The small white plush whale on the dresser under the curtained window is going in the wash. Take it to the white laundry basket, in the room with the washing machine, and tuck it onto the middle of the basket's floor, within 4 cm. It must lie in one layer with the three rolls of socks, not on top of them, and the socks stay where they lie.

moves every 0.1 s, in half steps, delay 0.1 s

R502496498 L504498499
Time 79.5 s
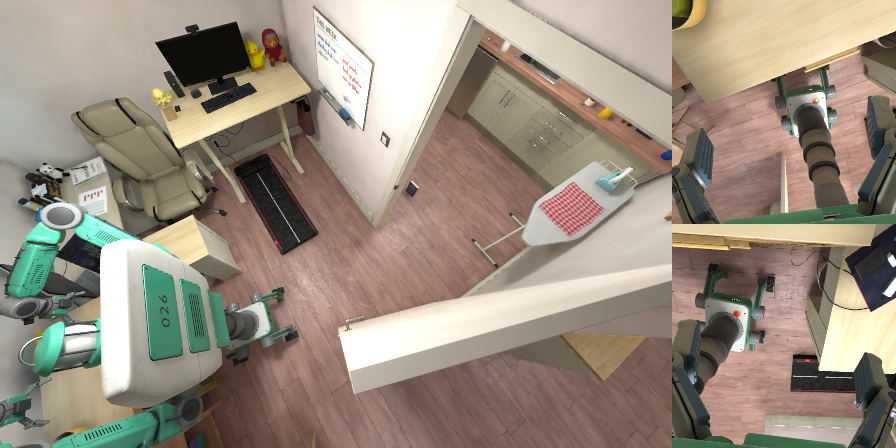C567 R225764260500600500461500592116e252691338 L239753181500600500461500592116e320674165

B501498495
B503494481
B506489463
R501500506 B509484448
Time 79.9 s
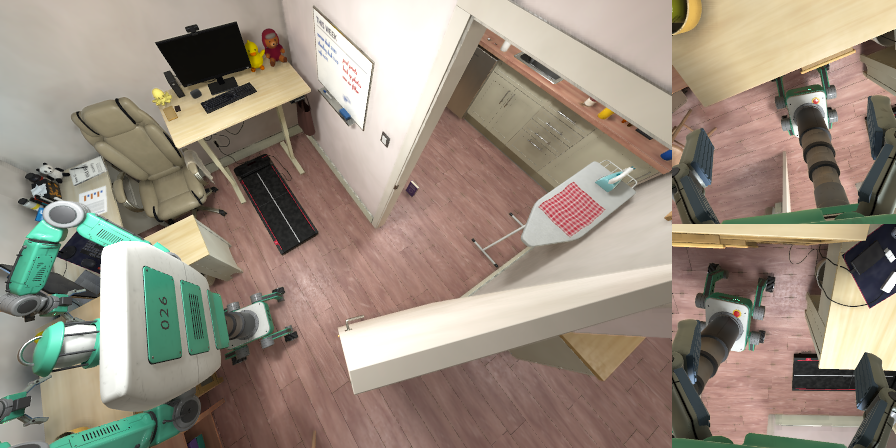C567 R225763267500600501466499594116e255691345 L235753187500600501466500594116e314674168

B510480438
R498500510 B510480436
L501496508 B510482441
B509485450
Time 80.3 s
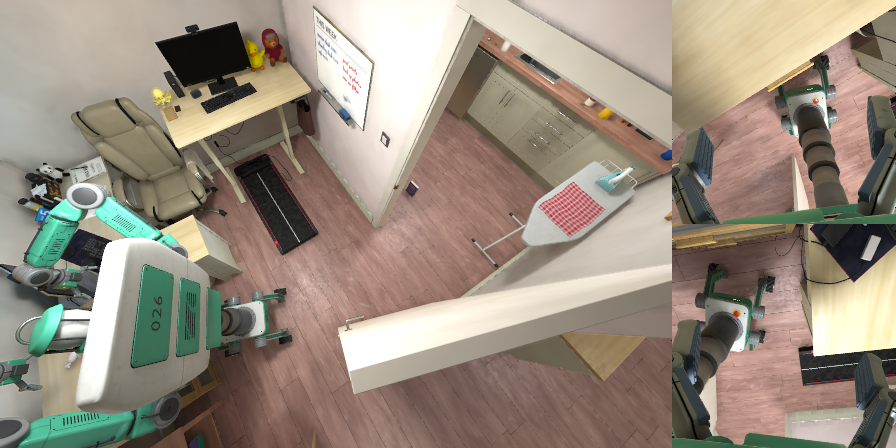C567 R225764295500600500484500599116e269691365 L220753215501600500484501599116e295674181

B505491466
B502497485
hold
hold
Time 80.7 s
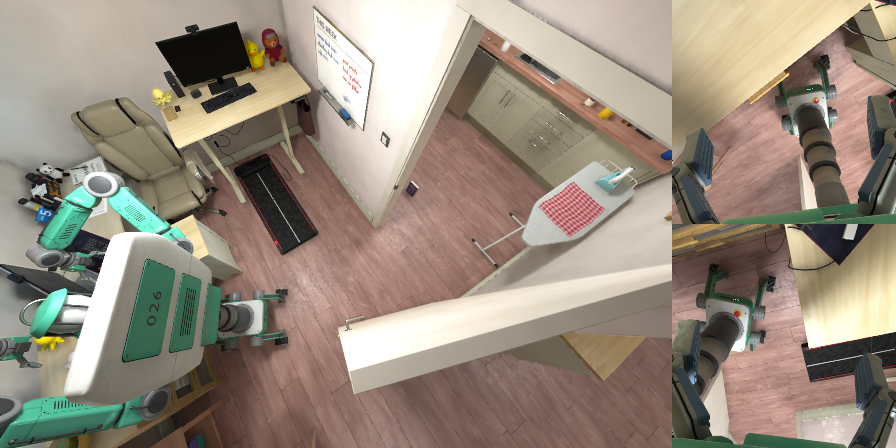C567 R226764304500600500490500599116e274690370 L216753224500600499490501599116e289673185

hold
hold
hold
hold
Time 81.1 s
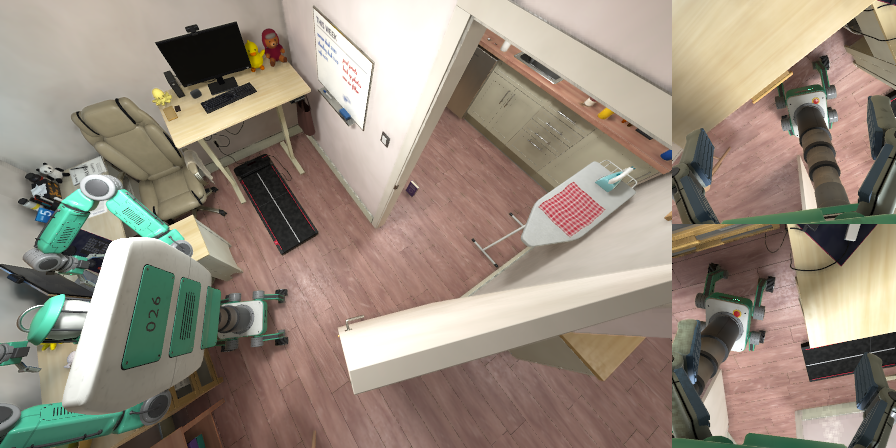C567 R226763303500600500490500599116e274691370 L216753223500600500490500599116e289674185

hold
hold
hold
hold
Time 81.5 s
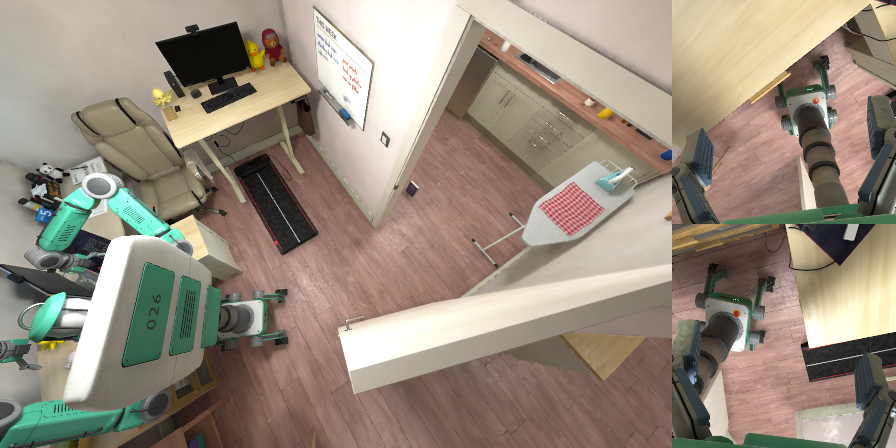C567 R226764304500600500490500599116e274691371 L216753224500600500490500599116e289674186

R501492482502506502500 L499504494502494500460
R497490469501512506500 L491514493502486502460
R496488459501514508500 L484524487503476505460
R496486459501514506500 L480530485505470505500
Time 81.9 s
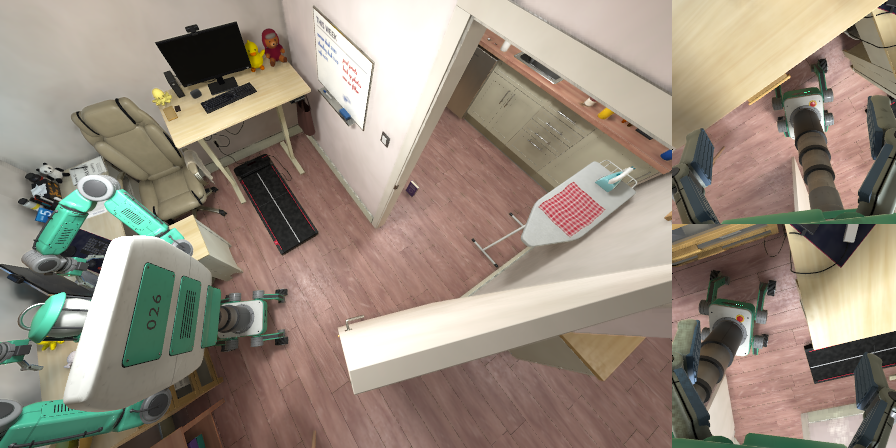C567 R225762298497600501497499600116e273687365 L214756222499600501480499598116e288674186

R496486459501516506500 L478534484505468505500
R496486459501516508500 L476536484505466505467
R496486459501516508500e492484462 L476536484505466505500
R496486459501516508500e492486462 L476536484505464505500
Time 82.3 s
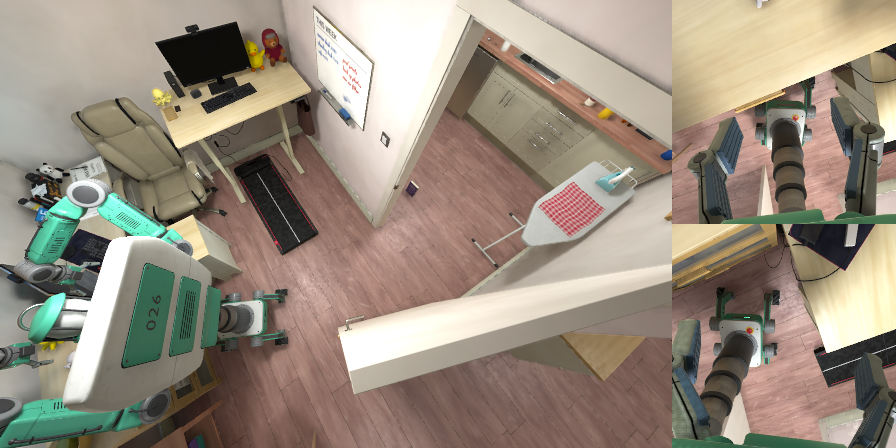C567 R224760290492600502508498600116e273683357 L209764219495600504457494590075e284677188

R496486459501516508500 L476536484505464507500
R494486459501514508500 L476536484505466507500
R496486459501514506500 L476536484505466505500
R496488459501516506500 L476536484505466505500
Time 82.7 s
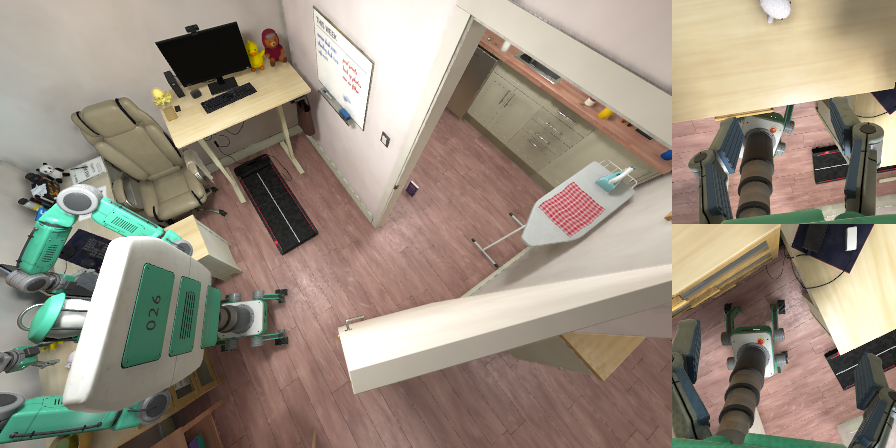C567 R222758281487599505520498598116e273679347 L203773216490599506436489576075e281680190

R494486459501516508500 L474536484505466505500
R496486459501514508500 L476536484505466505500
R498486459501514508500e497492457 L476536484505464507500
R496486459501516506500 L476536484505466507500
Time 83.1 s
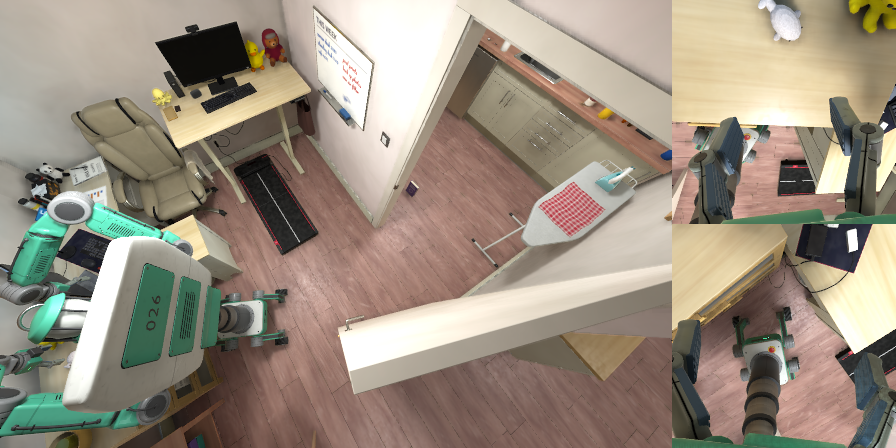C567 R221756273483598507531498595116e273675337 L197781213485599507419484556075e277683193

R496488459501516506500 L476538484505466505500
R496488459501516508500 L474538484505466505500
R496488463501514508500 L473544482505466507500
R499488469501510506500 L467552479505466507500e460540498
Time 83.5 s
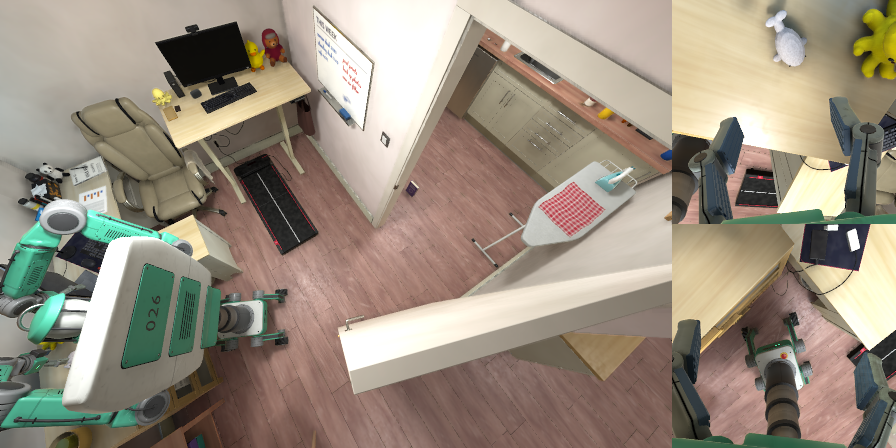C567 R219754265479597510541499591116e274673327 L191790210480598506408479534075e272689196

R499492482499506504500 L463560476505468505500e452548486
L461564476505472505500e451552490
L471552481503478505500e462546498
L481534489502486502500
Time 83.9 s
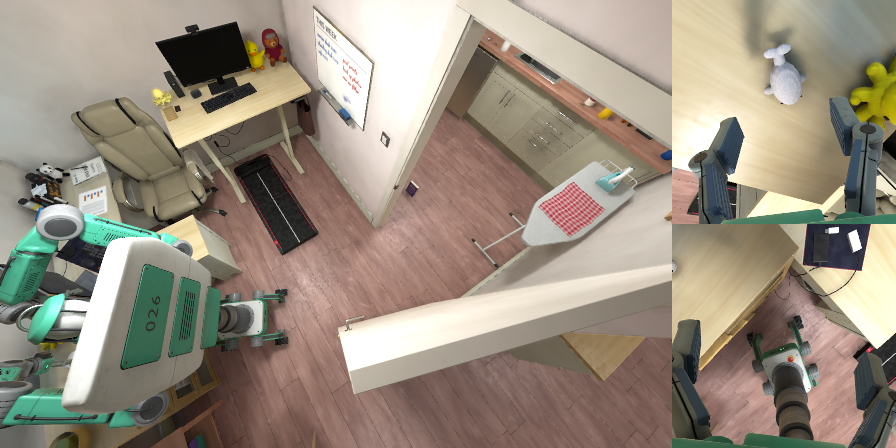C567 R219753262477597511544500590116e275673325 L183803205477597505404476513075e263698194

L493514495500492502500
hold
hold
hold
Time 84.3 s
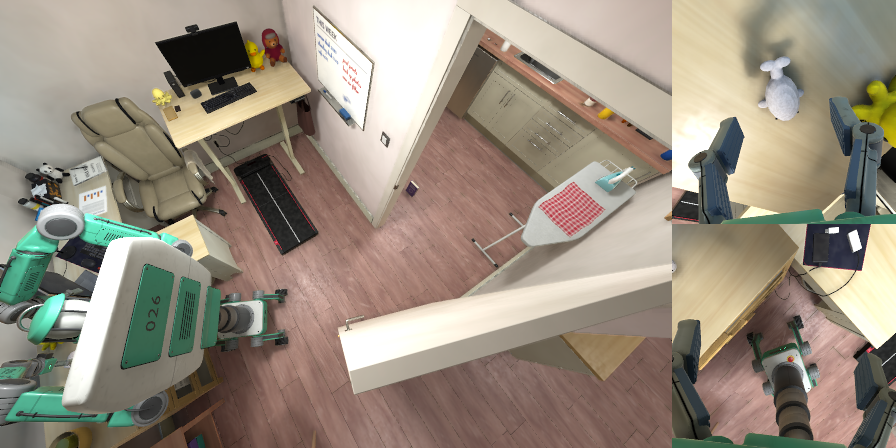C567 R219753263477597511544500590116e275673325 L182806205476597504404475510075e262700195

hold
hold
R504496501 L502494498
R506494501 L504494501
L504494501
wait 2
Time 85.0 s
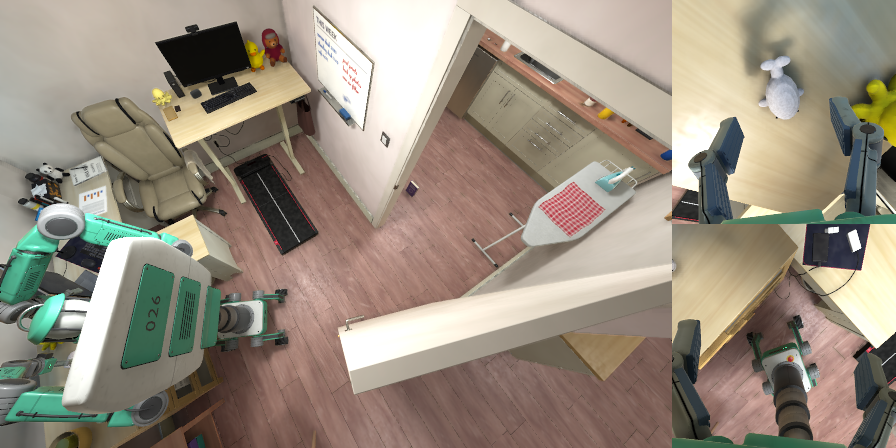C567 R219752263477597511544500590116e275673325 L182805205476597504404475510075e262699195

hold
L500516500
L498532502502500500500
L495540503
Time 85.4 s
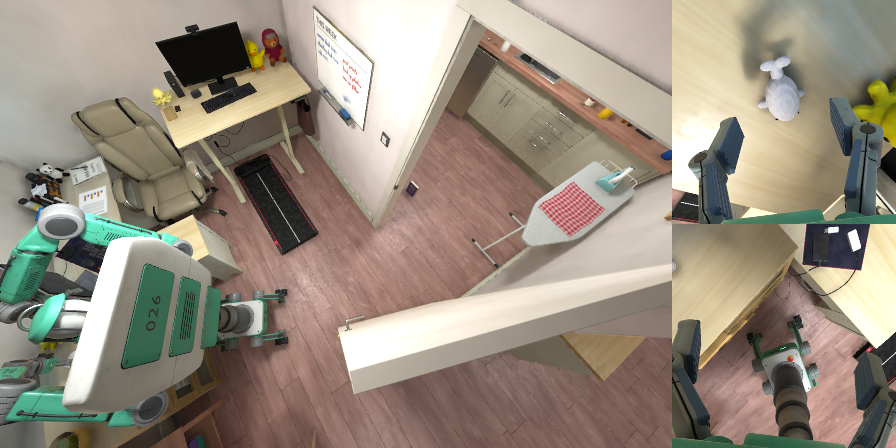C567 R219752263477597511544500590116e275673325 L182809205476597505404476510075e260702195

L494536501
L496536501
L496532501500500502460
L496528501500502502460
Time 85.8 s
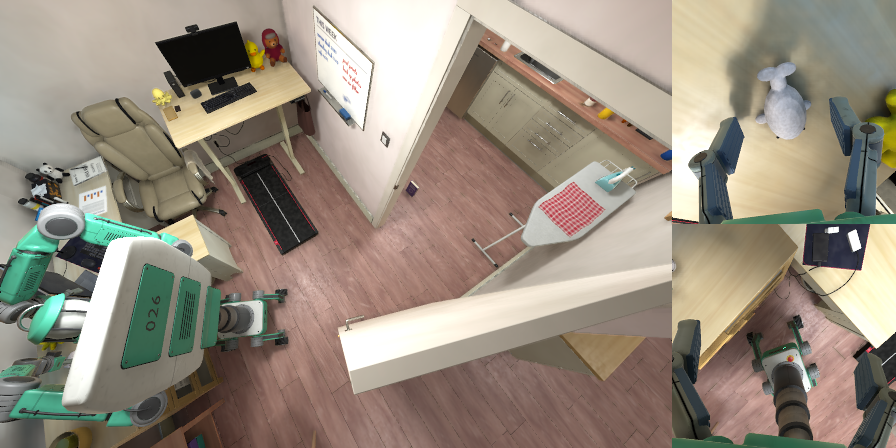C567 R219753263477597511544500590116e275673325 L180817206476597505404475510075e257707195

L496524501500502500460
L498514500500500500500
L496514501501500504460
L494512501501500504464
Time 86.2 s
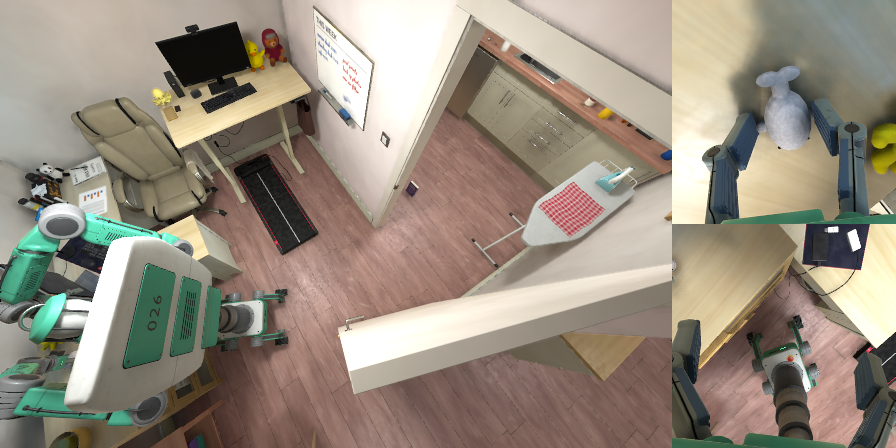C567 R220752263477597511544500590116e275673325 L180819206477597504403477510033e255710196

L496508499
hold
hold
L506484499
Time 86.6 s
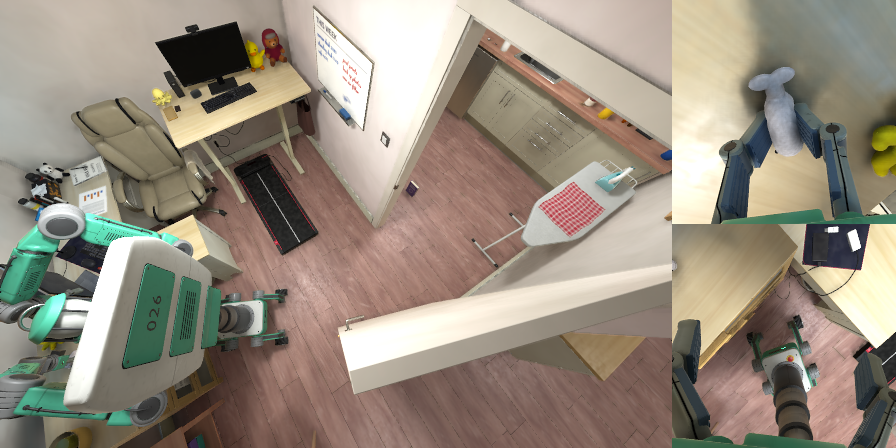C567 R220752263477597511544500590116e275673325 L179820206476597504404476510016e255710196

L514462498
L525434498
L537420498
R504496499503502505500 L543416495500504500500
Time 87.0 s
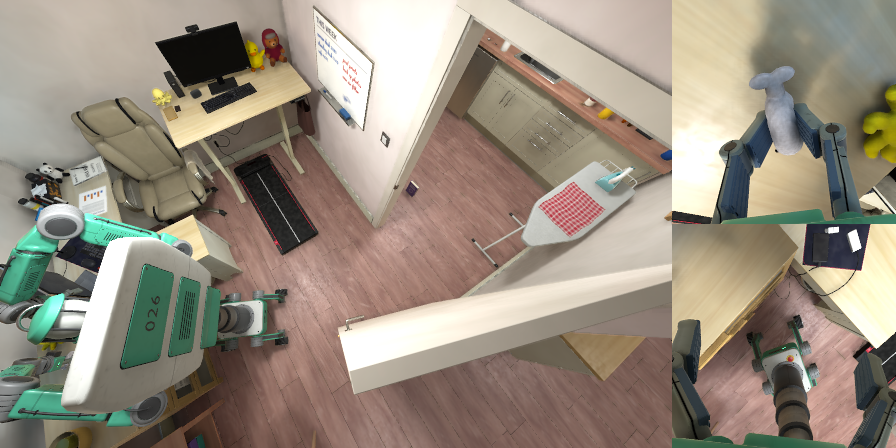C567 R219753263477597511544500590116e275673325 L184809206475597505404475510015e262700195

R503498496505504509500 L546424493501508496500
R503498494506506511500 L550434490499518492500
R503498494508506513500 L553444484498528488500
R503498494508506513500e513494472 L557450483498534486500
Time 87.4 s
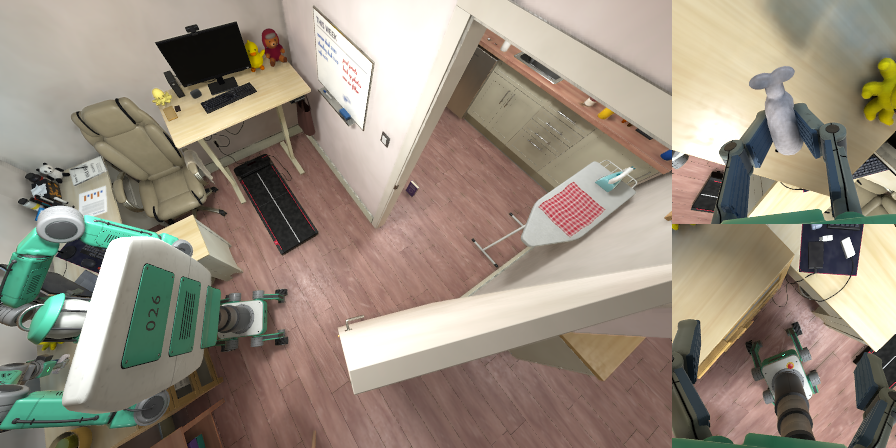C567 R219753262471594516547500588116e279671320 L194795204481598507405480523015e270689191

R503498494508506513500 L562452481498534486500
R503496496508506513500 L564452482498534486500
R503496496508506513500 L566452482498534488500
R505498497506504511500 L566452482498534488500e532472452
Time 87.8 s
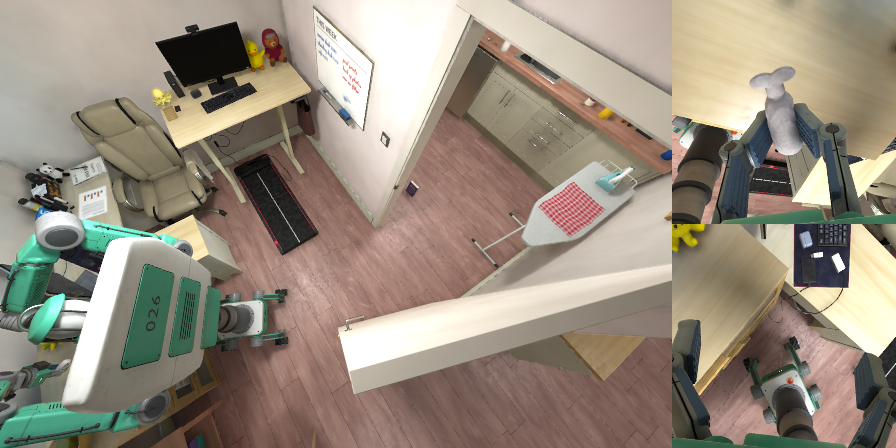C567 R219753261463590523551499586116e283669314 L207786200492599509412489546015e278680182

R502498498505504509500 L561454483498534486500e529478454
L557456483498532486500
L553460486498528488500
L540468490499522492500
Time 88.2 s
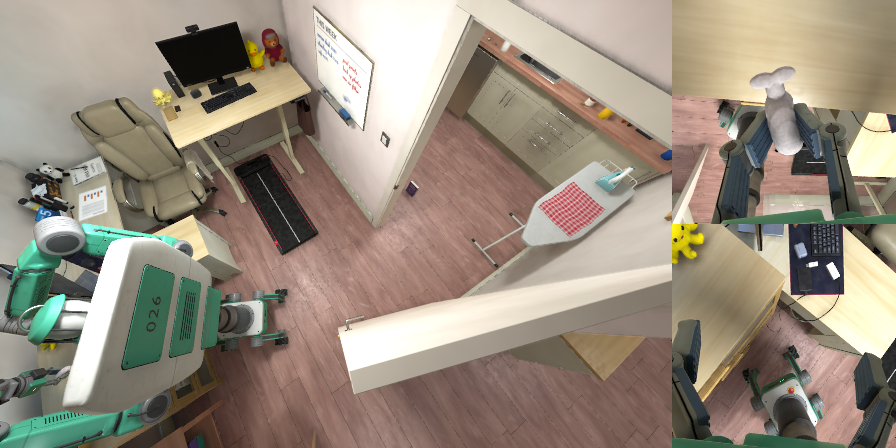C567 R219753261460588526553499585116e285669311 L219777196502600508424497565015e286675174

L529478494499514494500
L515488496499506496500
R502498500 L506494501500502498500
hold
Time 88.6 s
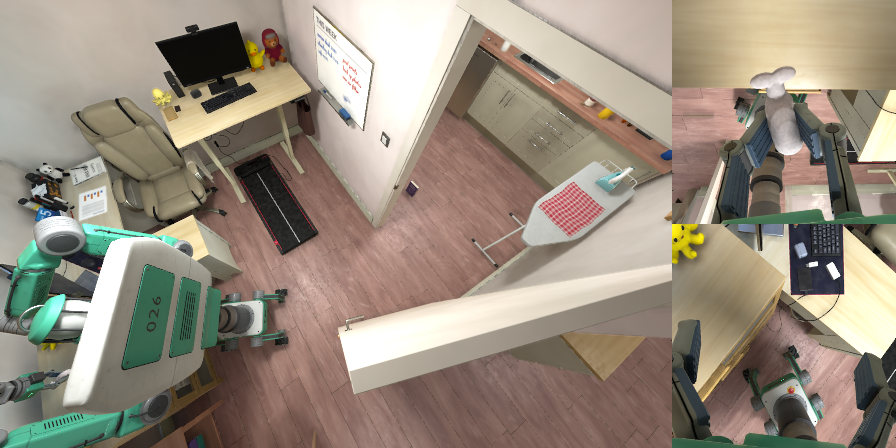C567 R219753261460588525553499585116e285669311 L222774195506600508429499570015e288674172

hold
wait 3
R503498505 L501496504
hold
hold
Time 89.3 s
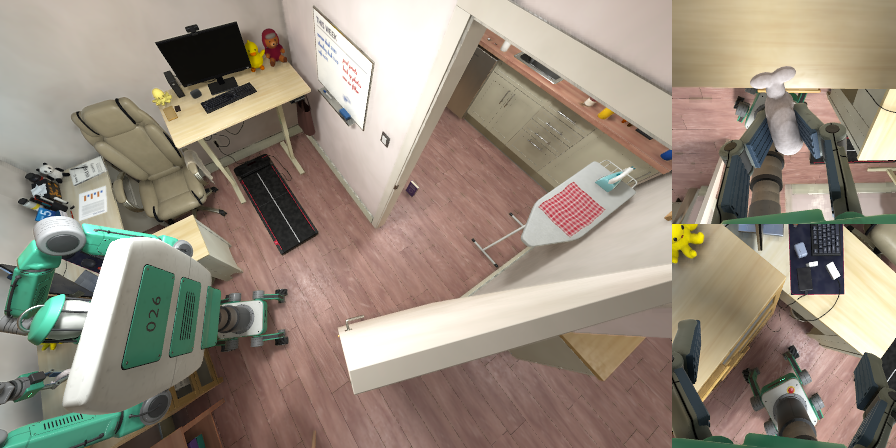C567 R220753261460588525553499585116e285669311 L222774195506600508429499570015e288674172

hold
L502498500
B500499504
B500499510
B500500518
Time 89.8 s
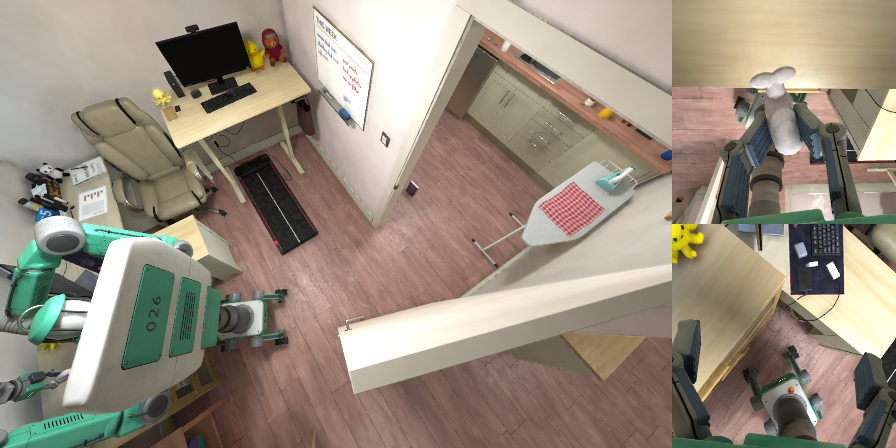C567 R219753261460588525552499585116e284669311 L223774195506600508428499569015e289674172

B499500525
B499500533
B499500540
L502496500 B499500547
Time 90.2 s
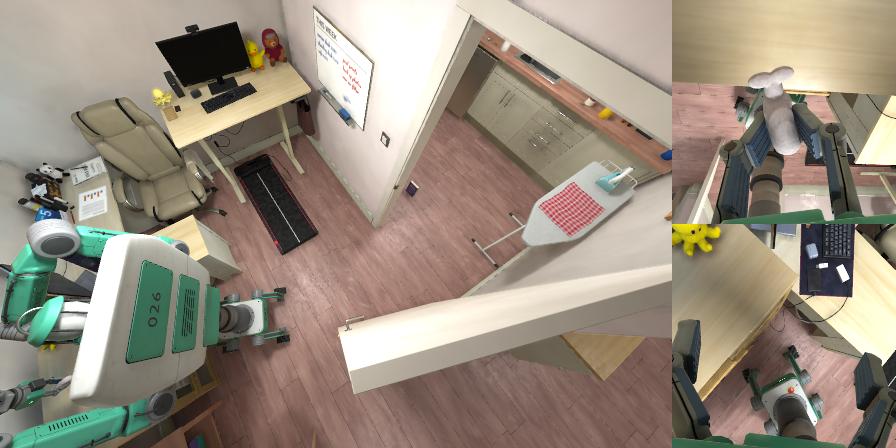C567 R219753252458588522545499589116e279669306 L228774186505600508423499563015e297674168

B499500553
B499500559
B499500564
B498500570
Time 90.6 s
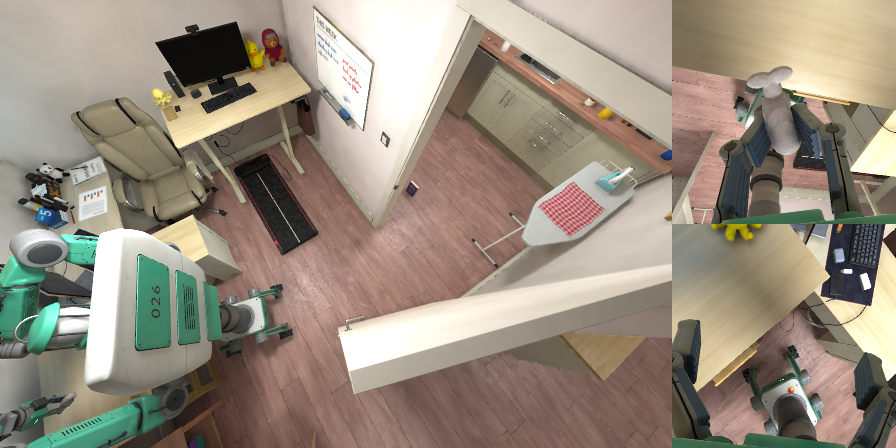C567 R221753231455588514528499596116e270669297 L242774168504600509412499548015e312674163

B498500574
B498500578
B499500580
B499500583
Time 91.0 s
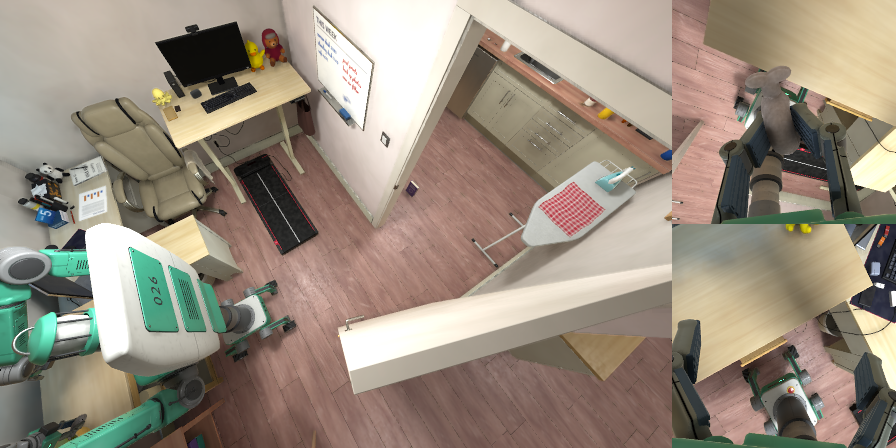C567 R228753210453588505508499600116e262669282 L260774152502599510405499530015e332674161

B498500585
B498499586
B498499586
B498500587
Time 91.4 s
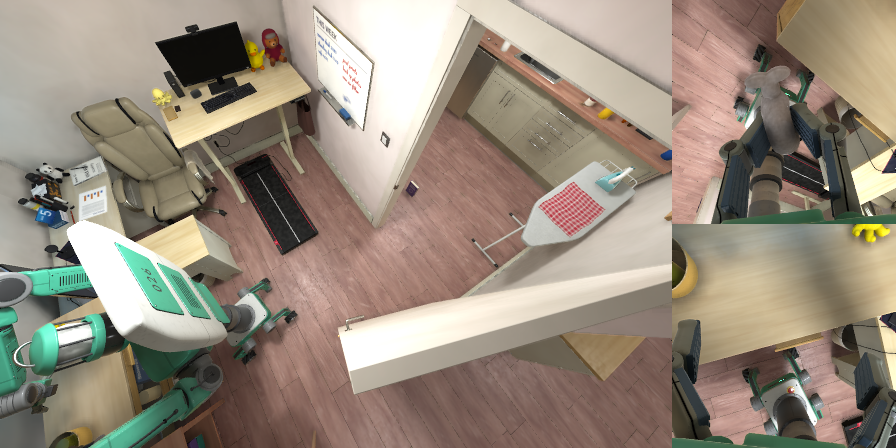C567 R242753185453588493483499599116e257669264 L287774137499599510400498505015e355674164

B498500586
B498500583
B498500581
B499500579
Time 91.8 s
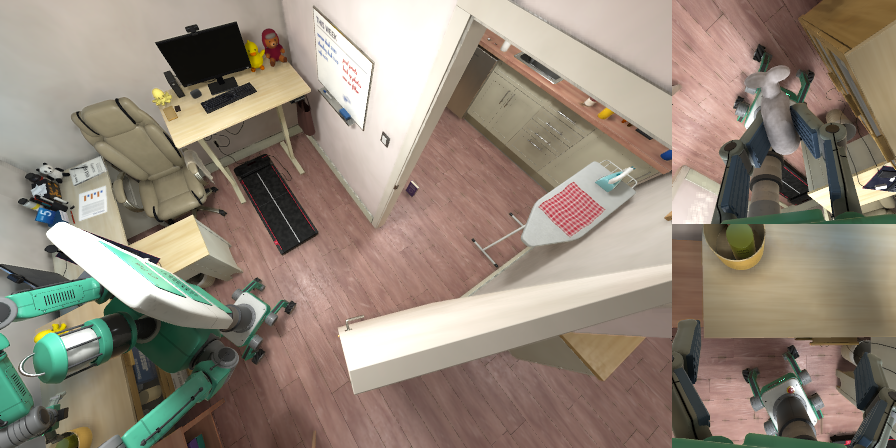C567 R261753165456588481459499591116e257669245 L317774130497599509402498480015e376674173

B499500575
L498498502500500498500 B499500571
B498500566
L499496504 B498499561
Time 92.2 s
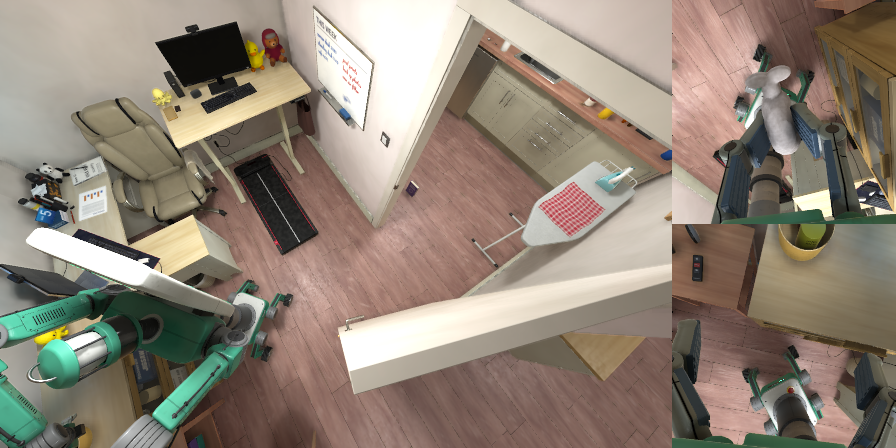C567 R282753152461588472441499580116e260669229 L344774130495599509409499460015e391674184

B499500555
B499500549
B499500543
B499500536
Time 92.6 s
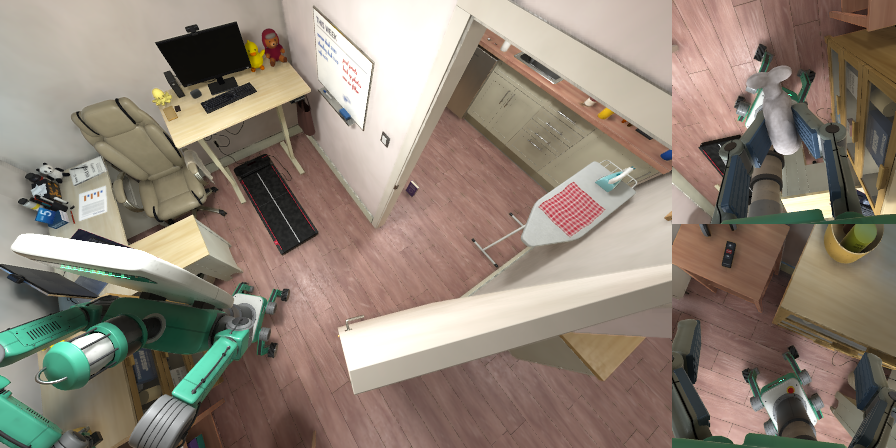C567 R298753145466588467429499570116e264669219 L363774133494599508416499446015e401674194

B500500528
B500500521
B500500514
hold
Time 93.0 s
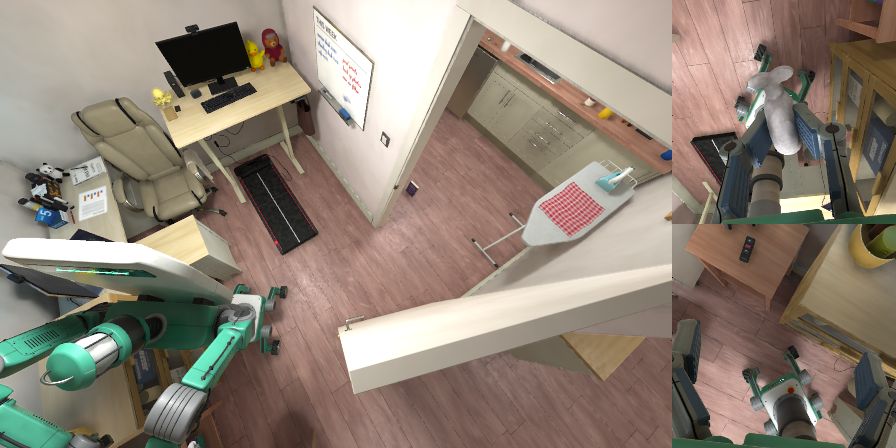C567 R307753143469588464423499564116e267669214 L372774136493599507421499439015e405674198

B500500504
B500500508
B501501514
B502501521
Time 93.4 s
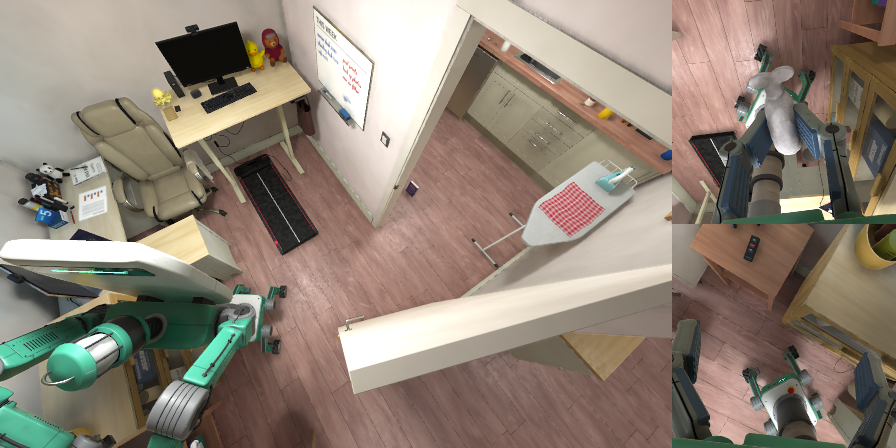C567 R309753143470588463422499563116e268669213 L375774137493600507422499438015e406674200

B503502528
B503502534
B504502540
B504502546
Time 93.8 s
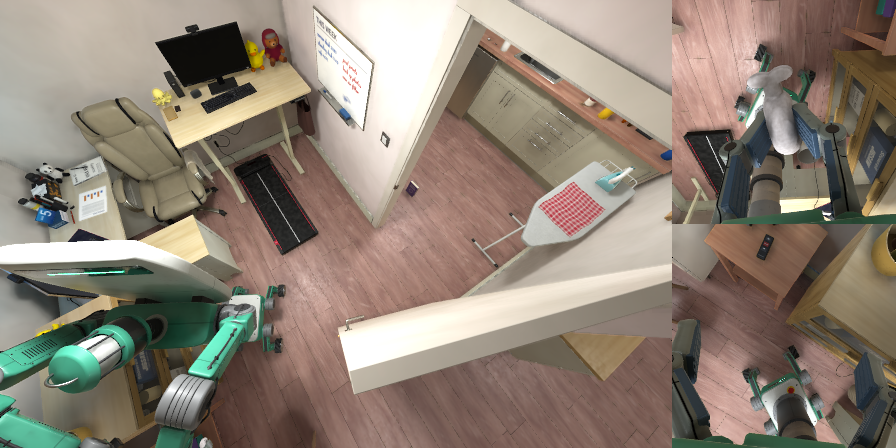C567 R319753139473588461417499556116e272669205 L385774140493600507427499431015e412674206

B505503551
B505503556
B505503561
B506504567
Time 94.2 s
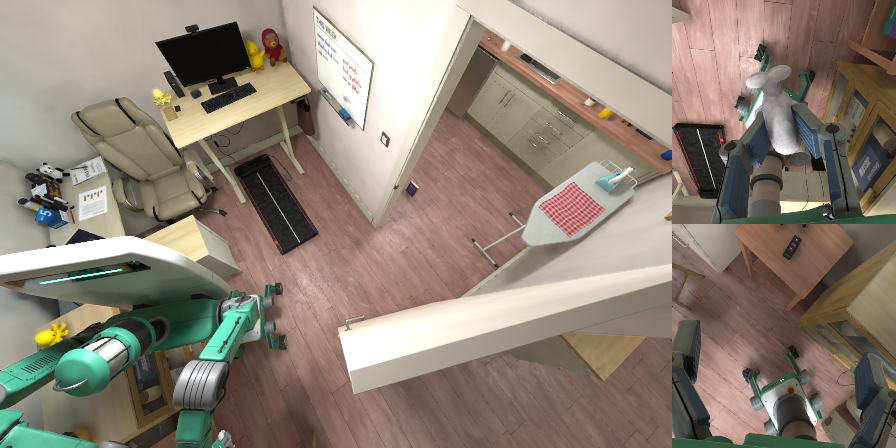C567 R338753136480588457409499542116e282669194 L403774147492600506439499421015e419674217

B507504571
B507504574
B506505577
B507505580
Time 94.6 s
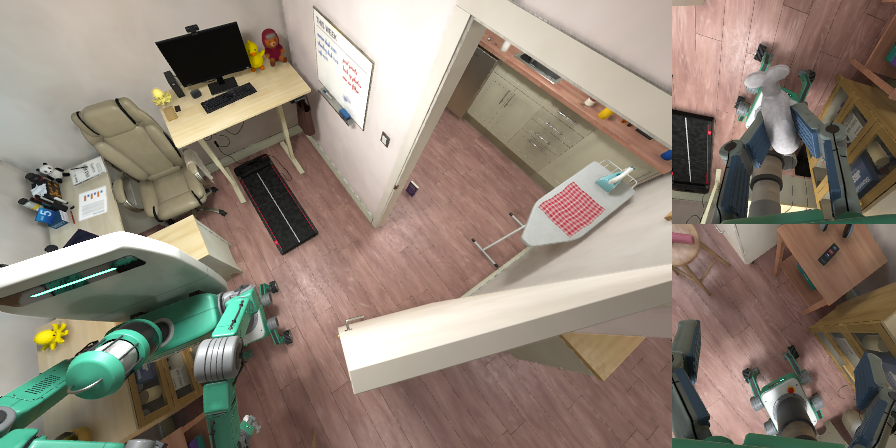C567 R364753137489588454403499522116e298669181 L426774161491599504457499410015e427674233

B507505582
B508505585
B508505586
B508505587
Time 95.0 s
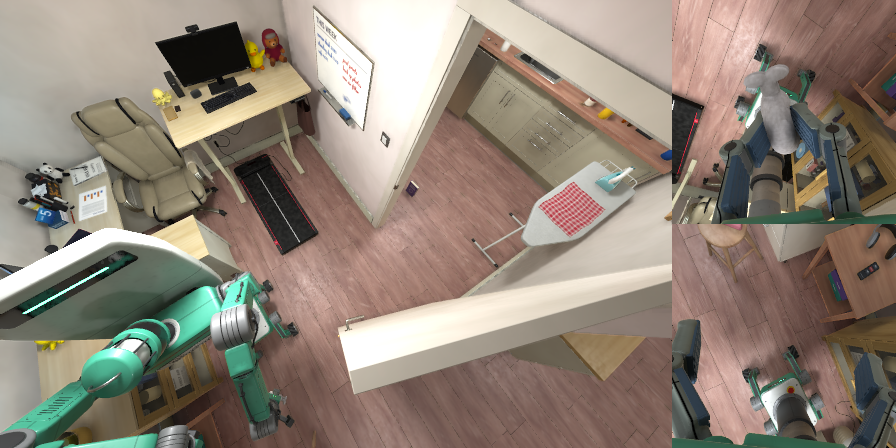C567 R393753145500588453400499498116e319669171 L447774183490599501480499402015e431674253

B507505588
B507505588
B508505588
B508505585
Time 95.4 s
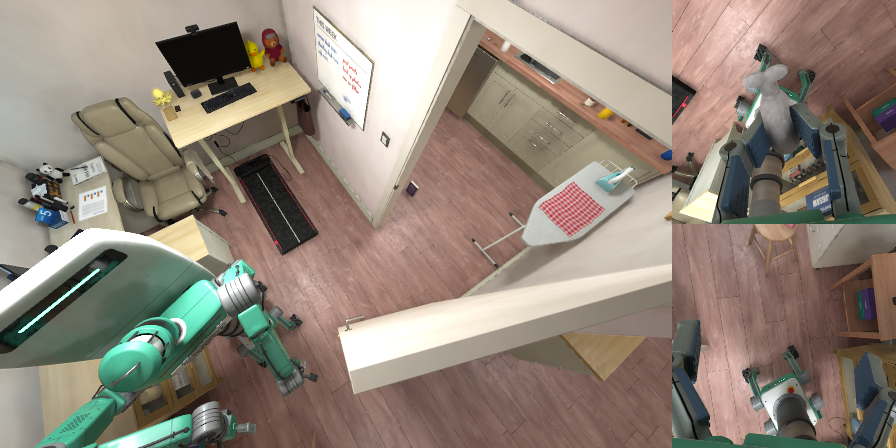C567 R421753160512588454404499472116e342669167 L463774211490599499506499400015e430674275

B508505584
B507505582
B507505581
B507505577
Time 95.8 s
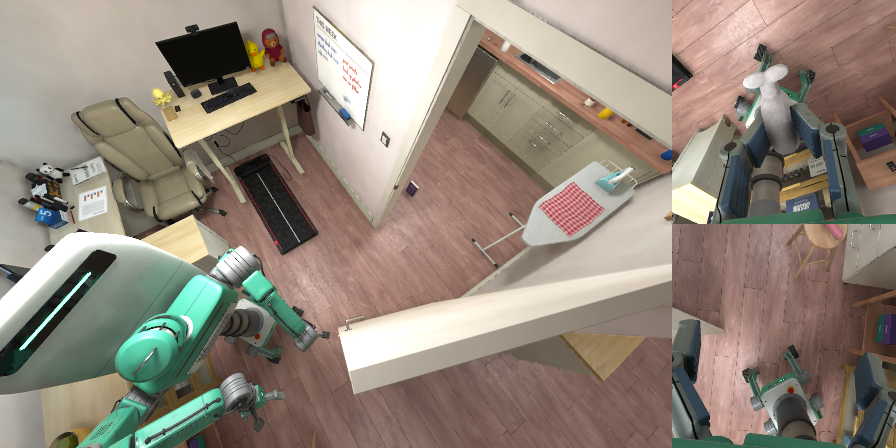C567 R443753181523588459414499450116e365669168 L472774240491599496530499405015e424674294

B507504574
B506504571
B505504566
B505504561
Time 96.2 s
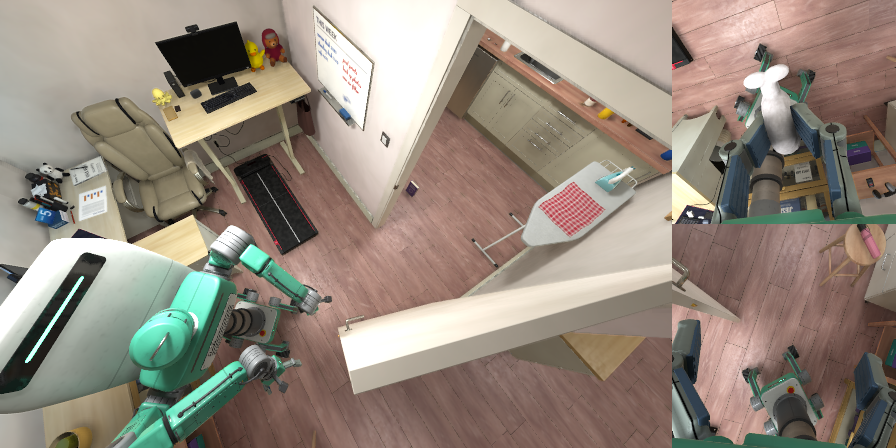C567 R458753204531588465426499432116e384669174 L473774268492599494550499413015e415674309

B505503557
B505502551
B504502546
B504502540
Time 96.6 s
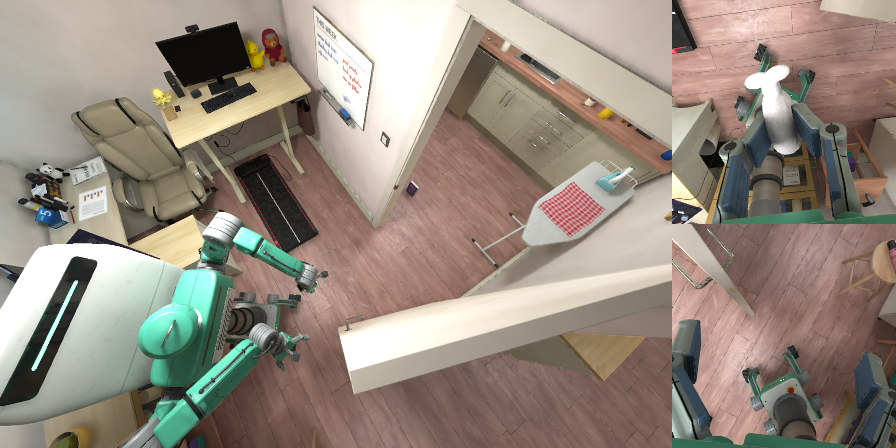C567 R465753222537588470438499421116e396669180 L470774288493599493563499423015e406674319

B503502534
B503502527
B502501521
B501501515
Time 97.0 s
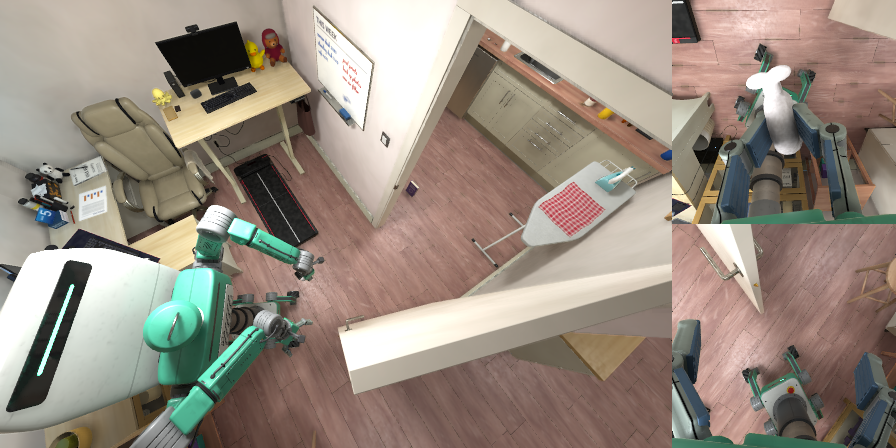C567 R468753233540588474446499416116e403669185 L467774299493599492570499429015e401674324

B500500509
hold
hold
hold
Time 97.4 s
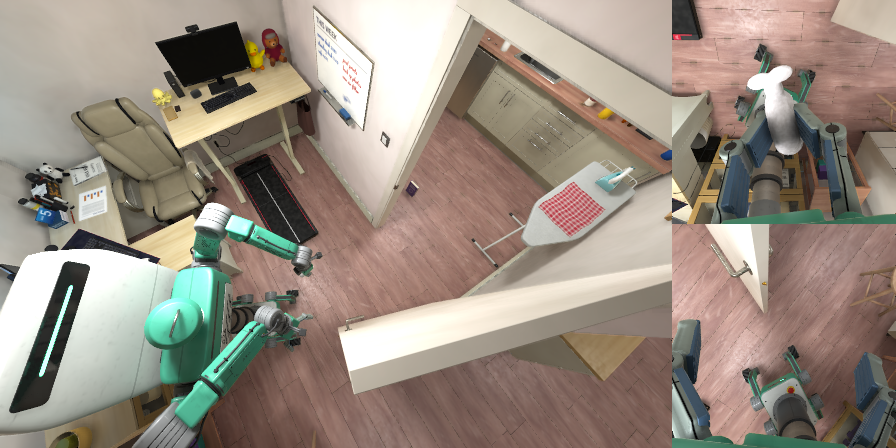C567 R469753236540588475448499415116e404669185 L466774302494599492572499431015e400674324

hold
hold
hold
B503502501
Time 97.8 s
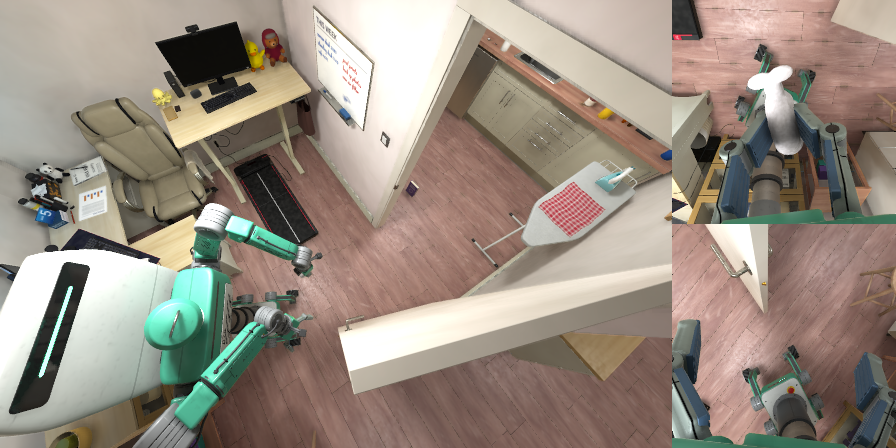C567 R469753236540588475448499415116e404669185 L466774302494600492572499430015e400674324

B510506501
B518511502
B526517503
B532522505
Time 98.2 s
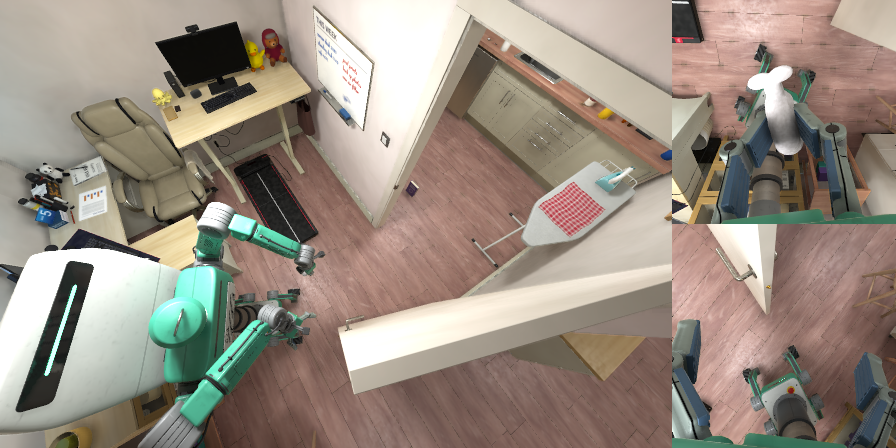C567 R475753240540588476448500414116e411669190 L472774306494600493572500431015e406674329

B539526505
B545529506
B550531507
B554534507
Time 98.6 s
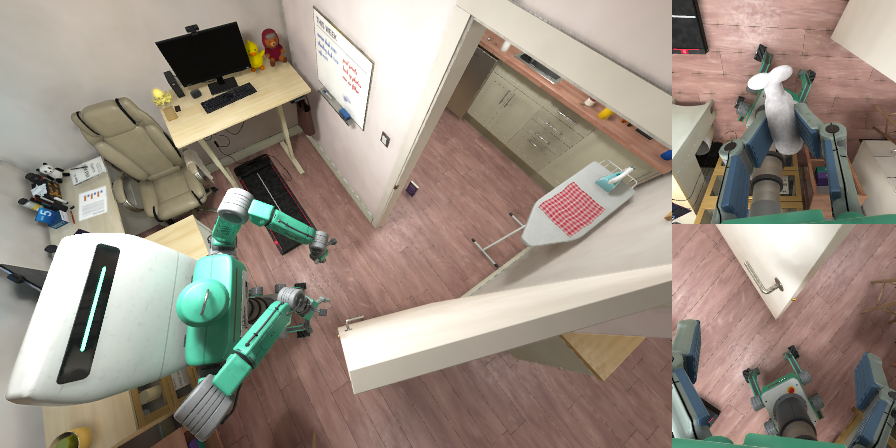C567 R492753257541588476450500413116e428669206 L487774323494600492574499432015e421674345

B557536508
B559538508
B560538508
B561539508
